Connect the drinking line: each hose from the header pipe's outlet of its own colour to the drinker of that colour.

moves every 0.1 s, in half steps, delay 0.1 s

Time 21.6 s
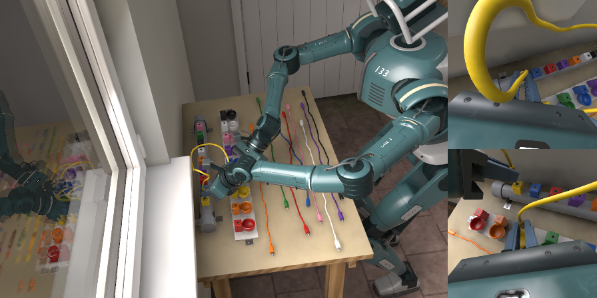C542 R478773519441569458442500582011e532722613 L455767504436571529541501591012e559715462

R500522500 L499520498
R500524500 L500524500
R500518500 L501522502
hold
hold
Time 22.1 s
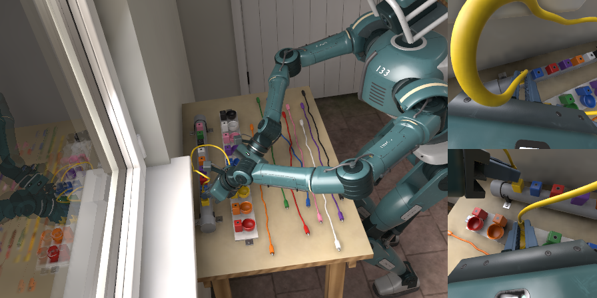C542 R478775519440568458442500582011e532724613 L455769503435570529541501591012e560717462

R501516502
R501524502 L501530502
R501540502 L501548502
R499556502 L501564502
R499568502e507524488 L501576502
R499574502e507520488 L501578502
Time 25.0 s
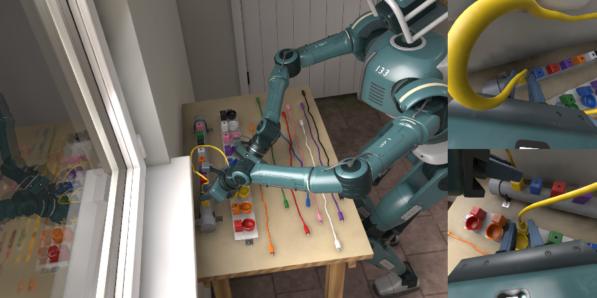C542 R478776518441569458442500582024e532723612 L455770503436571529541501591024e559716462

R511486509 L513486496
R522468518 L528472489
R536456529504498499500 L551462476495502497500
R543456539509496495500 L570462468492506494500
R538468549516492491500 L586472459489508491500
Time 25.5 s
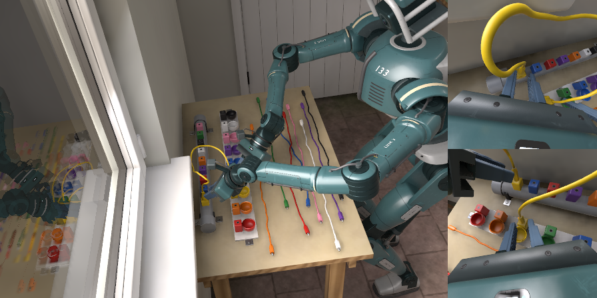C542 R483769523442570459441499581024e530718620 L463764500437572528542502591024e567711454

R530484556524488489500 L595486454484510488500
R518498557527484485500 L593494455481512487500
R510506560529484485500 L583500458479514486500
R507508558531484484500 L560506465476516482500
R508508560531484484500 L541510471473516481500
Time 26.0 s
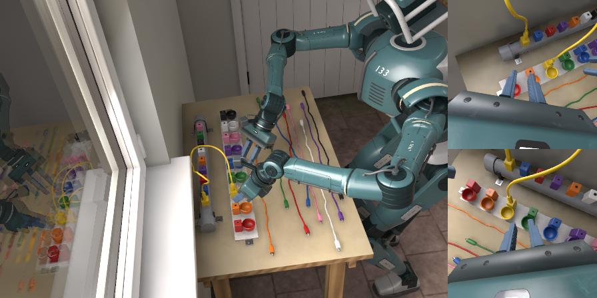C542 R489767539455584470431488572024e530710629 L486760489448583521552511585024e581707444

R508506560529484485500e502476514 L526512475473518479500e486482509
R506506561529484485500 L518514478471518480500e476480516
R506506561531484484500 L516514476471518480500
R508506560531484484500 L516514476471518480500
R508504560529484487500 L516512476471516482500
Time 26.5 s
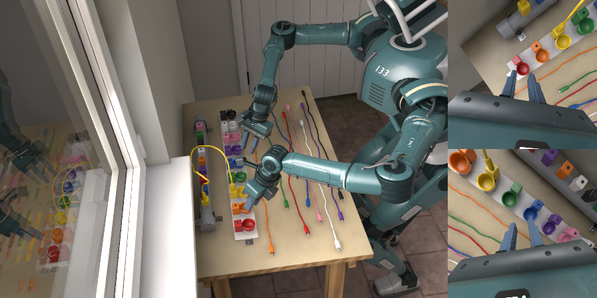C542 R491769555470595490419481556024e530705632 L492763482467594505568520571024e577703447

R507504563529486487500 L516510476471516482500
R507504563531486484500 L515510474471518482500
R506504561531484484500 L515512474471518480500
R506504559529484487500 L514510477471516482500
R505502563529484487500 L514508477471516482500
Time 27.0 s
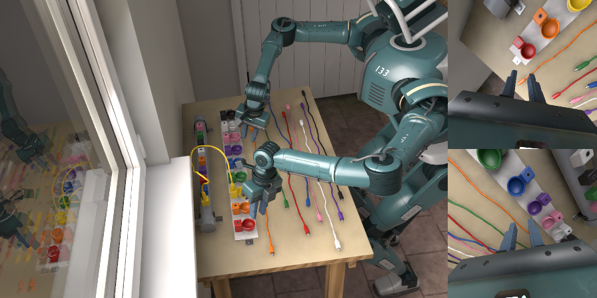C542 R493770571483598513410479537024e531703633 L497766476484597484582522553024e571701452

R507502563529484485500 L515508474473516481500
R506502561531484484500 L515510474473518479500
R506502559531486486500 L515510474471518482500
R506500561529486487500 L514508477471518482500
R504500561529484485500 L514506477471518482500
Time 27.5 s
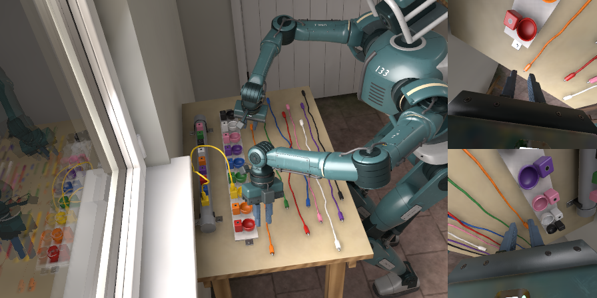C542 R494770588491592538403483518024e531702634 L501769469497592460593518533024e566700456

R504500561529484485500 L514506477471516482500
R503502558531484486500 L514510477473516481500
R504506553529484487500 L512514478473516481500
R504518541528484487500 L507522483473516481500
R502526527526488488500 L505528488476514484500
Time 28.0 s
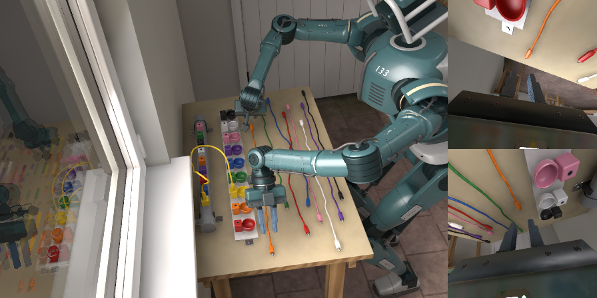C542 R495771604495579561400494500024e531703633 L504771463504579438599506515024e561701461

R500526513519492492500 L502528493484510488500
R499518504511494495500 L501522496489506493500e486504517
R501510502 L502510499495504497500
R500506500502498499500 L500504500
L500502500500500500500
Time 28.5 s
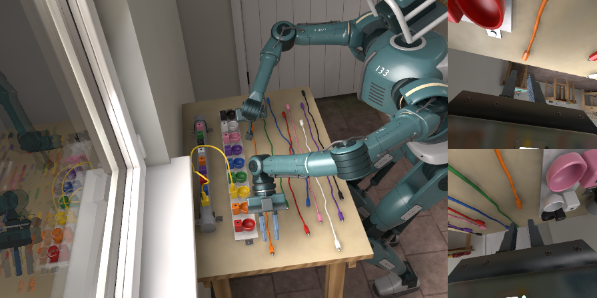C542 R495776606495571570400500493024e530706629 L505777462505570429600499507024e557702465

hold
hold
R500504500500500500497 L500504500
R500522500 L500524500
R500542500 L500544500
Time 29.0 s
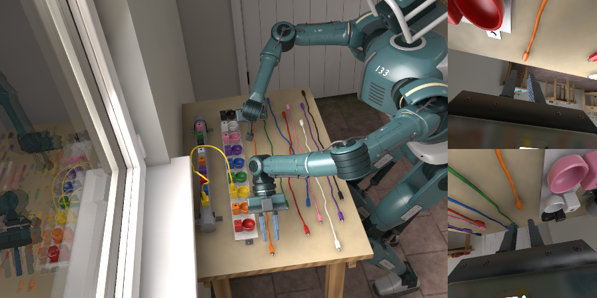C542 R495777606495571570400500493021e530707628 L505778462505570429600499507024e557704465

R500548500 L500548500
R500542500 L500540500
R500528500 L500528500
R500516500 L500518500
R499508498
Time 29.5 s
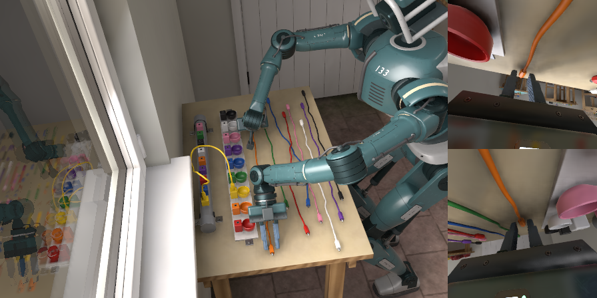C542 R495787606495571570400500493021e530713626 L505788462506570429600499507024e555709467

hold
hold
R500502500500500500479 L500504500500500500476
hold
hold
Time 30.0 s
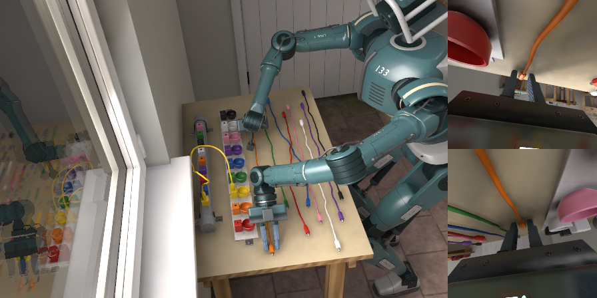C542 R495788606494571571400499493013e530713626 L505788462506570429600499507014e555709467

hold
hold
hold
R501490498496504499500 L498490501505498503500
R501474498490506503500 L499472502507496504500
R501452498485510507500 L501450502513490509500
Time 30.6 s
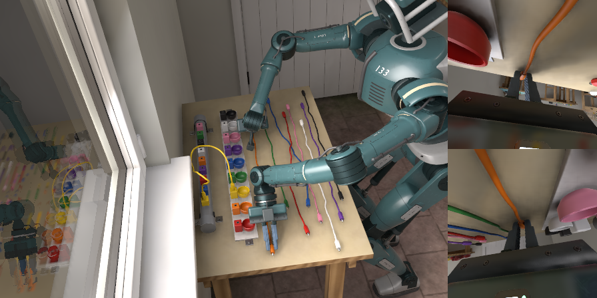C542 R495787606496572569400499495012e530711628 L505787462506572430600500508012e556707466

R501442496480514508500 L501440504518484511500
R500444494475518508500 L502442506522480512500
R500452494474520510500 L504450505525480513500
R496456495474522510500 L503454503526480515500
R492458494474522510500 L501458504526478515500
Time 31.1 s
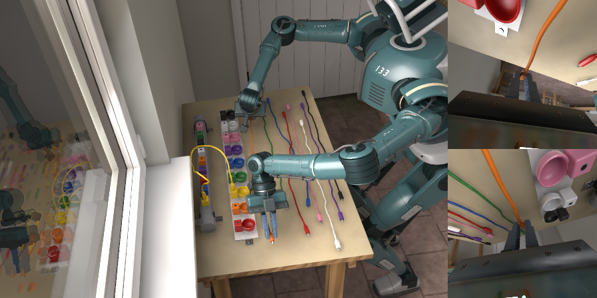C542 R495773605498585553401491510012e531702640 L505772463506584446597508524012e564700457

R485466492472520511500 L499466504525478513500
R478470488472520511500 L499470504525480513500
R473472487472520511500 L499472504526480515500
R473472487472520511500e510486526 L497474505526478517500
R473476485472520513500 L498478507526478515500
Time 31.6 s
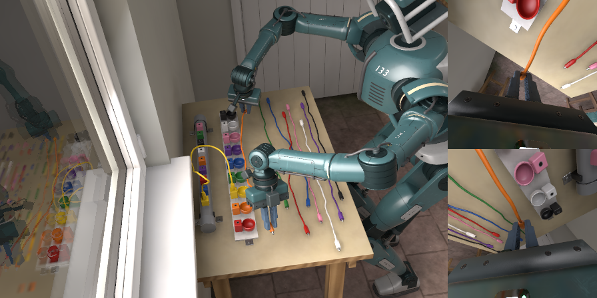C542 R490764602498596529406488532012e534699648 L505764465502595469588513546012e572699451

R471480482472520513500 L497480511526480515500
R473484481474520510500 L496484514526480515500
R475486479472520511500 L496486514527478515500
R474486477472520511500 L496488516527480515500
R473486475472520511500 L495488518526480515500
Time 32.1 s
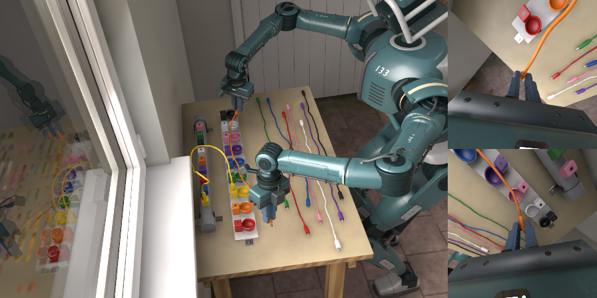C542 R483758597491599505415490552011e536699653 L504759468491599492575512565012e580700445

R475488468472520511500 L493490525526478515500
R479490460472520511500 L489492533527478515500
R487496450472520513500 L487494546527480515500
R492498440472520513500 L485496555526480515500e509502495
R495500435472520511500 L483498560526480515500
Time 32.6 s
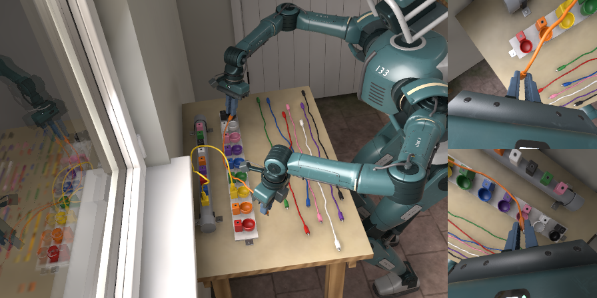C542 R478756586479596482428498569011e536702655 L501757477477596513559503581012e584702443

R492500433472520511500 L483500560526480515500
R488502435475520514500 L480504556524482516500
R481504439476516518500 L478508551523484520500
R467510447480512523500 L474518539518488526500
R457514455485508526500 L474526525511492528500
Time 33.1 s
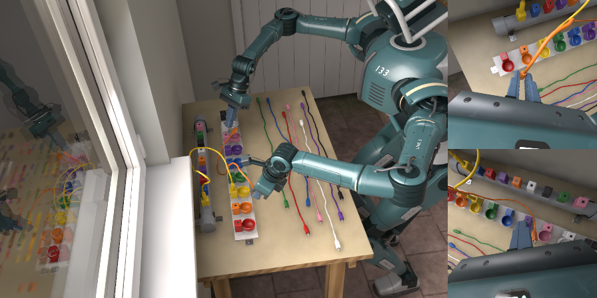C542 R474756569463586464440507580000e534707652 L496758492458586527545494589012e585706442

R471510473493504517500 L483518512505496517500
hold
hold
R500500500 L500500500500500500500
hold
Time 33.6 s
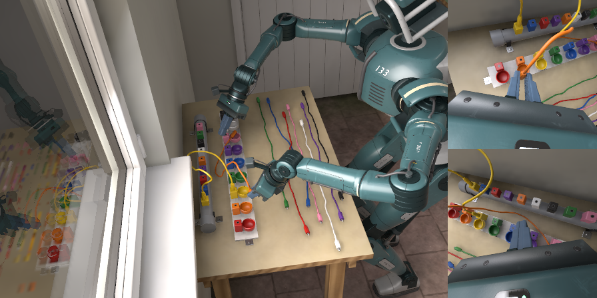C542 R469758564454580461442506581000e534708650 L493761494448580529543495590012e586707442

hold
R505498515504496499500 L502490508498502501500
R512496532508492500510 L503478516498504501500
R519490555512486498507 L504460528496508499500
R527490573516480497509 L506446540494512500500
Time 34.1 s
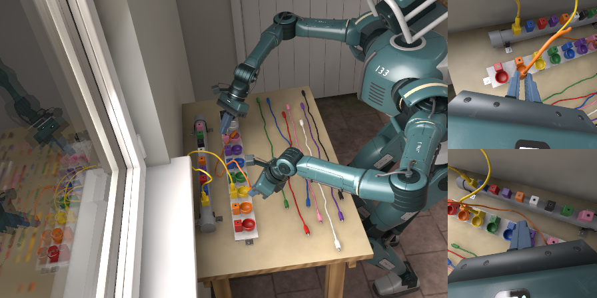C542 R471757568456581463438502579003e535707655 L493758496448581529544496589012e585706442

R531488589520476498500 L508428552491516499500
R533488594522474497503 L510418560491520499500
R533486594522474495500 L509414562489520499500
R533488594524474495503 L509414562489520499500e467452529
R534486596524474497500 L509412562490520501500
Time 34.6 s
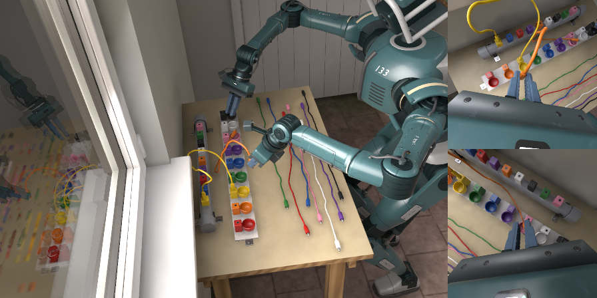C542 R479754592465589470422490562013e545704671 L495737511454584530559503581012e577696448

R533488594522474497503 L508414560492518500500
R533486594522474497500 L509414562491518499500
R531486595524474497503 L509412562489520499500
R531486595524476495500e543488539 L509412562490520501500
R531486593522476495503e545488537 L509414562492518500500
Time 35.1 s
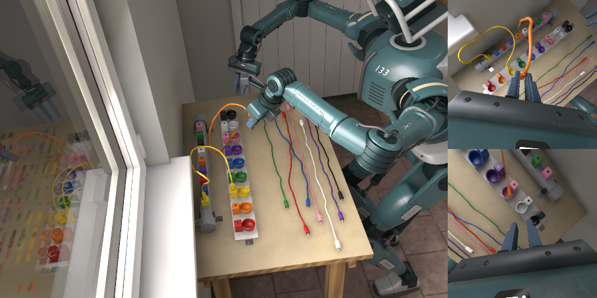C542 R487750618473595482410481539020e556701684 L497713528460587530572509568012e568684460

R530486591522476497500 L509414562491518499500
R528488585520476498500 L509412562489520499500
R520492565516482497500 L507412563490520501500e482444572
R512494540510490497500 L506416561492516500500
R506498519 L506418555496514501500
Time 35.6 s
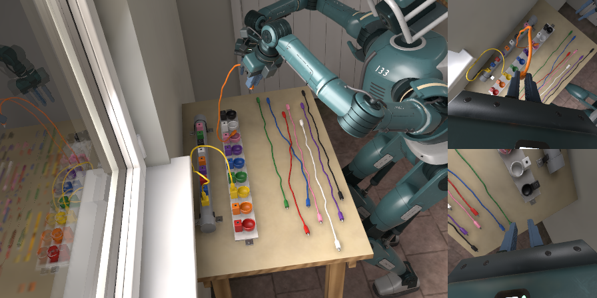C542 R494747640477597494404478517023e566701691 L499689545466589529583514553012e561670479

R502500506502498499500 L505422551501510502500
L505424544507504502500
L503430539511500503500
L504430534516498504500
L504436534516498504500
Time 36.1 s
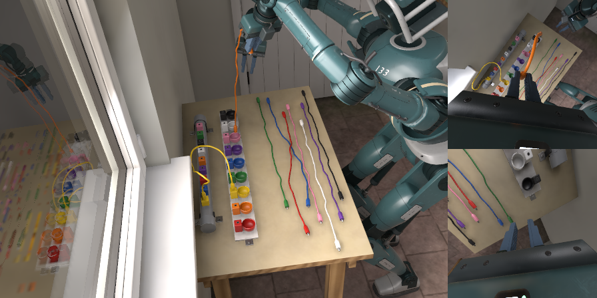C542 R495747641477597495404478515023e566701691 L500669558466587535586513549012e561662493

L502444535516496504500
L503454537513496502500
L504470541509498501500
L507490544506498500500
L505510538502500501500
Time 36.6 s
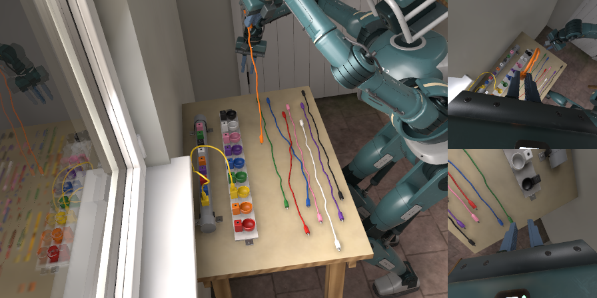C542 R495747641477597495404478515023e566701691 L502657568464582544585509553012e562658502

L506528525498502501500
L504542507494502500500
L505552490491502499500
L504558474491502499500
L505560461489502497500
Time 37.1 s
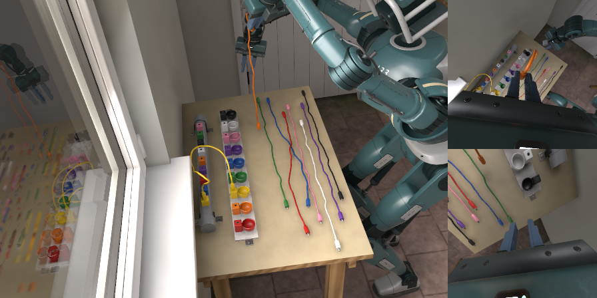C542 R495747641477597495404478515023e566701691 L503667571464584541585511551012e560662497

L505560448486504496500e502516451
L506558438484504496500
L508554424484504496500
L508552412484504496500
L508548403484504496500
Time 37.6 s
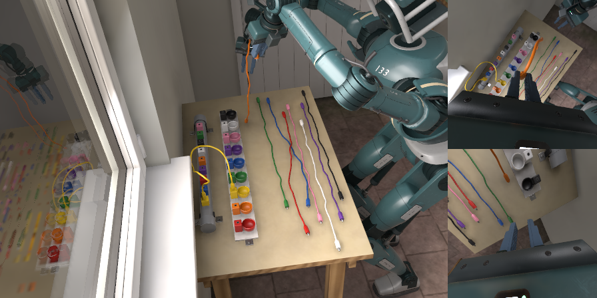C542 R495747641477597495404478515023e566701691 L505682554468590530587515546012e562667481

L509546399482504497500
L509546399482504495500
L509546399482504495500
L509550401482504495500e530522447
L510554403482504495500
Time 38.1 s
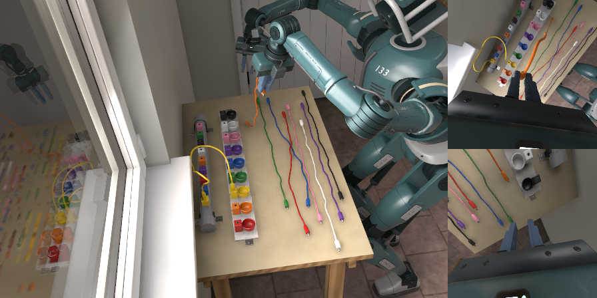C542 R495747641478597495404478515023e566701691 L508695527472595517590519540012e569674465

L510556409482504495500
L508564412480504496500
L510570415480504496500
L510568424482504495500
L507542454488502495500
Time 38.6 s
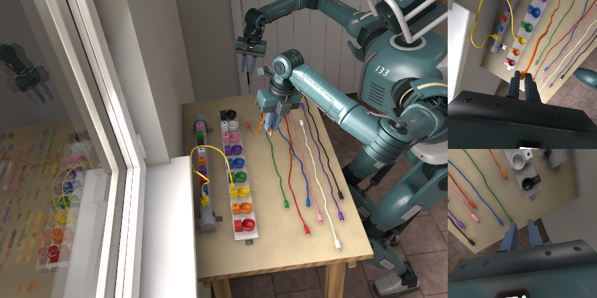C542 R495747641477597495404478515023e566701691 L511713503477597501592522533012e576683453

L502514485
L500500500
hold
hold
L504532465491502499500
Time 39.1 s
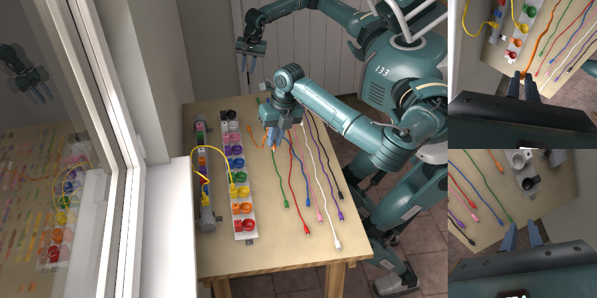C542 R495747641477597495404478515023e566701691 L511716499478598497592521532012e577684452

L509564433482504495500e524520476
L511580419481504493500
L508576424481504493500
L509582428481504493500
L509586434481504493500
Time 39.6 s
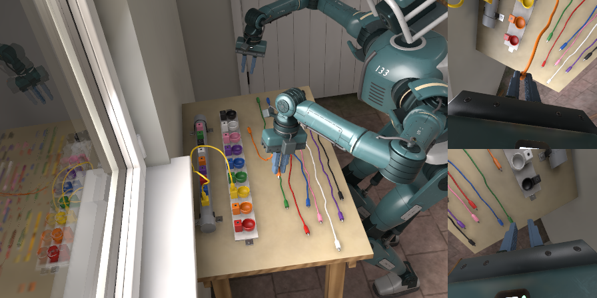C542 R495747641477597495404478515023e566701691 L514734481483597483595521525012e583692446

L508588439481504493500
L509590441481502493500
L508592443482502495500
L508590443484504495500
L508580450486504494500e499518498
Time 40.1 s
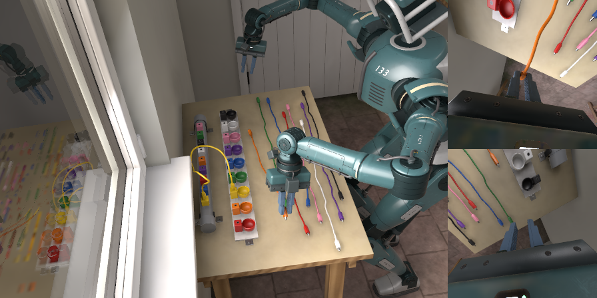C542 R495747641477597495404478515023e566701691 L516759465489594467596518519012e586701442

L506566458486502496500
L504544472491500497500
L504526484495500497500
L500512494
L501506498
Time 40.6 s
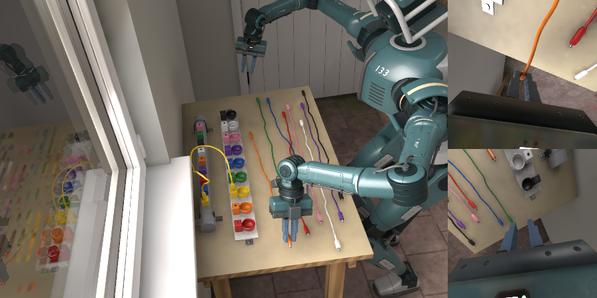C542 R495747641477597495404478515023e566701691 L518772456492591459597516516012e585704442

hold
hold
hold
R500504492504500499500 L500502500498500499500
R500510479510498499500 L500504500495500497500
